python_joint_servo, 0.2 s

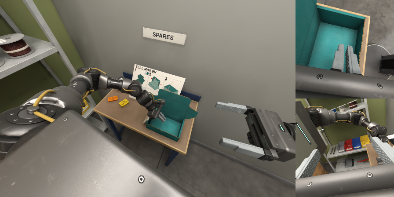R joints 45 40 -26 138 -49 22 -88, 337 -57 511, -21 97 -7, 97 20 -11, 110. L joints 59 45 -90 103 -36 -1 -130, 471 138 131, 9 -67 -74, -99 -11 -2, 6. Torso joints 931. Base. Camera 116 40 772, 54 34 -77, 53 -85 0
right.servo_j([0.780, 0.697, -0.450, 2.409, -0.863, 0.392, -1.538])
right.gripper.move(0.110)
left.servo_j([1.035, 0.792, -1.571, 1.795, -0.634, -0.025, -2.263])
left.gripper.move(0.006)
torso.move(0.931)
base.move(0.000, 0.000, 0.000)

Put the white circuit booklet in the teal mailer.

left.servo_j([1.035, 0.792, -1.571, 1.794, -0.634, -0.024, -2.263])
left.gripper.move(0.003)
